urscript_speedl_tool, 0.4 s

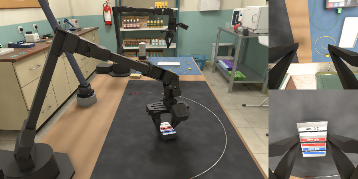R 98 429 569, -6 100 -4, 97 7 25, 50. L 219 252 1230, -2 100 0, 23 1 97, 66. Camera 450, -2 42 91, 100 4 0

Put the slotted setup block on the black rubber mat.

speedl(in_tool([0.000, 0.004, 0.006, -0.02, 0.00, 0.02]), a=5) # right
rq_move(1) # right
speedl(in_tool([0.000, 0.000, 0.000, 0.00, 0.00, 0.00]), a=5) # left
rq_move(0) # left
